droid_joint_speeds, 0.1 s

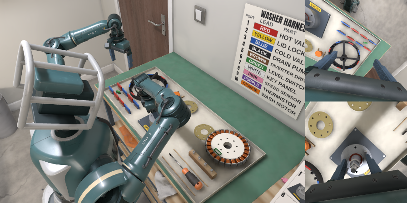R joints 109 -14 -108 77 -79 81 -58, 425 119 73, 22 -15 -96, -57 -82 0, 56. L joints 146 67 -128 95 -69 104 -138, 408 412 234, -1 -1 -100, -33 94 0, 110. Torso joints 337. Base. Camera 19 -561 878, 36 65 -67, 83 -55 -7

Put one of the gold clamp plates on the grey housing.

[0.07, 0.03, 0.06, 0.00, 0.05, 0.06, -0.03, 0.49, -0.10, -0.09, 0.01, 0.00, 0.03, -0.11, 0.06, 0.00, 0.001, 0.000, 0.000, 0.00]
